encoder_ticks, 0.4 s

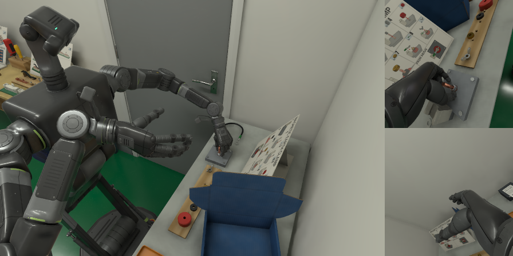R joints 79 36 -47 135 -141 82 -33, 424 -16 565, 40 90 -13, 90 -42 -14, 96, tips 15 -12 123, 21 106 124, 4 106 125, -13 107 122, -28 104 102. L joints 6 64 -21 86 92 -48 -49, 409 429 43, 0 0 -100, -77 64 0, 18, tips 15 -24 124, 15 -69 125, 6 -44 71, -10 -40 64, -22 -40 57. Torso joints 386. Base. Camera 678 -413 962, -34 67 -66, 89 45 0
2945,2458,1511,3588,444,2978,1676,96,15,-12,123,21,106,124,4,106,125,-13,107,122,-28,104,102,2121,2777,1813,3023,3099,1507,1496,18,15,-24,124,15,-69,125,6,-44,71,-10,-40,64,-22,-40,57,386,0,0,2048

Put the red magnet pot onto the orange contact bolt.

2945,2458,1511,3588,443,2978,1676,96,15,-12,123,21,106,124,4,106,125,-13,107,122,-28,104,102,2096,2839,1851,3101,3121,1512,1564,27,15,-16,124,15,-78,125,6,-44,73,-10,-40,66,-21,-40,59,386,0,0,2048
